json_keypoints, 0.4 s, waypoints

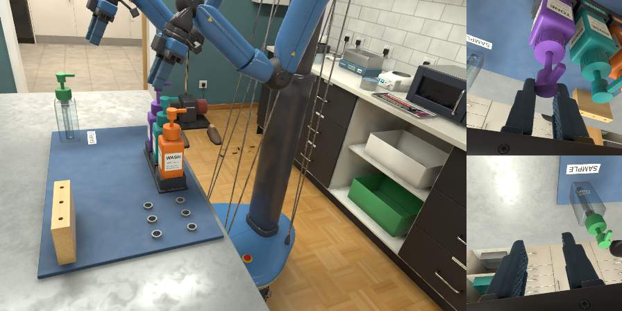R 568 -235 293, 41 -1 -91, 4 100 0, 42. L 490 75 246, 42 1 -91, -3 100 0, 24. Base. Camera 830 881 532, -54 -68 -50, -82 57 12
{"right": {"points": [518.5, -233.7, 402.7, 567.1, -266.4, 293.4, 569.4, -204.3, 293.5]}, "left": {"points": [439.4, 74.1, 354.7, 489.6, 97.1, 246.0, 490.9, 53.6, 246.1]}, "base": [0.0, 0.0, 0.000]}

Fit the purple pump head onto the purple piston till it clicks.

{"right": {"points": [518.3, -233.2, 402.1, 566.9, -265.9, 292.8, 569.2, -203.7, 292.9]}, "left": {"points": [439.7, 74.4, 345.3, 489.9, 93.3, 236.6, 491.2, 58.9, 236.7]}}
